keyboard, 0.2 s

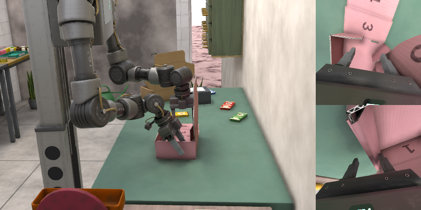R 69 597 1338, 50 86 -4, 25 -10 96, 59. L 91 574 1558, 4 100 5, 99 -4 -12, 74. Base. Camera 654, -1 30 95, 100 4 0

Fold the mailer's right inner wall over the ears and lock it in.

R> a2 f17 s7 k3 q5 j3 x1 L> x1
